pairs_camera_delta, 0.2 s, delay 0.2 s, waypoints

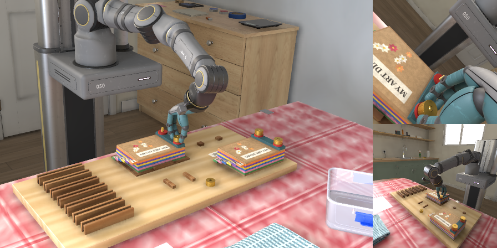R -21 34 1231, -4 92 40, -59 -34 73, 18, tips 14 24 104, 20 55 105, 3 55 105. Base. Camera 600, 4 -92 -39

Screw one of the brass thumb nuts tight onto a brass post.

position x=+0 y=+0 z=+0 rotation rx=+1.3 ry=-36.6 rz=-16.2 grip=+13 thumb thumb_x=-1 thumb_y=-6 thumb_z=+0 index index_x=+0 index_y=+6 index_z=+0 middle middle_x=+1 middle_y=+6 middle_z=+0 | base forward=+0 left=+0 turn_left=+0.0
